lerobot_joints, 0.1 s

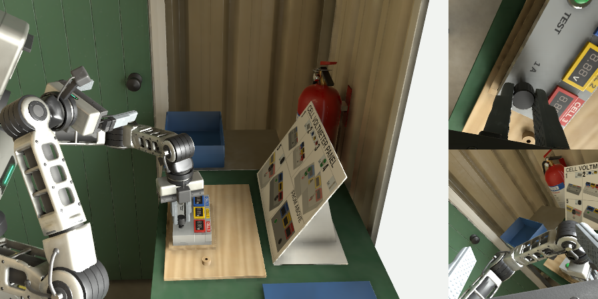R joints 87 30 -19 123 -98 87 52, 357 -59 464, 55 80 -23, 73 -60 -32, 110. L joints 78 15 -68 79 -106 106 162, 497 50 79, 0 0 -100, 98 22 0, 22. Torso joints 361. Camera 472 -993 880, 11 86 -50, 99 -12 2
{"right_j1.pos": 87.0, "right_j2.pos": 30.0, "right_j3.pos": -18.6, "right_j4.pos": 123.3, "right_j5.pos": -98.1, "right_j6.pos": 87.0, "right_j7.pos": 51.9, "right_grip.pos": 100, "left_j1.pos": 78.3, "left_j2.pos": 14.7, "left_j3.pos": -67.8, "left_j4.pos": 78.6, "left_j5.pos": -105.6, "left_j6.pos": 105.9, "left_j7.pos": 162.2, "left_grip.pos": 20, "t1.pos": 360.7}

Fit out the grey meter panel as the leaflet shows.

{"right_j1.pos": 87.0, "right_j2.pos": 30.0, "right_j3.pos": -18.6, "right_j4.pos": 123.3, "right_j5.pos": -98.1, "right_j6.pos": 87.0, "right_j7.pos": 51.9, "right_grip.pos": 100, "left_j1.pos": 77.8, "left_j2.pos": 14.8, "left_j3.pos": -68.0, "left_j4.pos": 78.6, "left_j5.pos": -106.0, "left_j6.pos": 105.5, "left_j7.pos": 162.1, "left_grip.pos": 11, "t1.pos": 360.7}
